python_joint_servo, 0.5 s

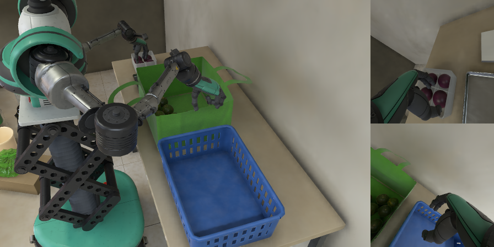R joints 79 68 -80 122 51 -69 61, 487 -221 272, -1 -1 -100, 100 -1 -1, 58, tips 15 10 125, 24 83 125, 6 83 126, -10 41 66, -21 39 60. L joints -4 23 24 98 11 -71 28, 394 513 60, -8 -8 -99, -70 -70 11, 51, tips 15 -14 124, 24 -79 125, 6 -80 125, -9 -41 62, -21 -40 55. Torso joints 288. Base. Camera 146 -1065 990, 22 72 -66, 95 -30 0
right.servo_j([1.376, 1.186, -1.396, 2.134, 0.890, -1.209, 1.056])
right.gripper.move(0.058)
right.move_thumb(0.015, 0.010, 0.125)
right.move_index(0.024, 0.083, 0.125)
right.move_middle(0.006, 0.083, 0.126)
right.move_ring(-0.010, 0.041, 0.066)
right.move_little(-0.021, 0.039, 0.060)
left.servo_j([-0.078, 0.406, 0.425, 1.715, 0.197, -1.241, 0.480])
left.gripper.move(0.051)
left.move_thumb(0.015, -0.014, 0.124)
left.move_index(0.024, -0.079, 0.125)
left.move_middle(0.006, -0.080, 0.125)
left.move_ring(-0.009, -0.041, 0.062)
left.move_little(-0.021, -0.040, 0.055)
torso.move(0.288)
base.move(0.000, 0.000, 0.000)

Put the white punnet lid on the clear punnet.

right.servo_j([1.376, 1.186, -1.396, 2.133, 0.890, -1.209, 1.056])
right.move_index(0.024, 0.082, 0.125)
right.move_middle(0.006, 0.084, 0.126)
left.servo_j([0.015, 0.467, 0.327, 1.798, 0.303, -1.321, 0.350])
left.gripper.move(0.054)
left.move_thumb(0.014, -0.013, 0.124)
left.move_index(0.024, -0.081, 0.125)
left.move_middle(0.006, -0.082, 0.125)
left.move_ring(-0.010, -0.041, 0.065)
left.move_little(-0.022, -0.040, 0.059)
